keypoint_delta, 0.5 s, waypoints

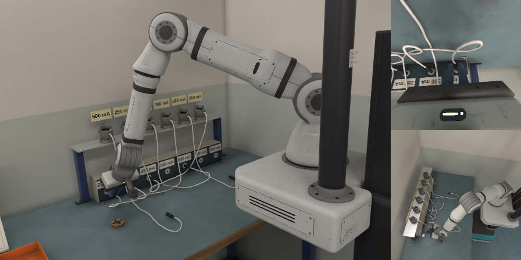R -303 493 1070, -41 75 52, -79 0 -62, 10. Camera 545, -1 26 96, 100 6 0

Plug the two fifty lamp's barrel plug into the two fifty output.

R494508508491500493507500506
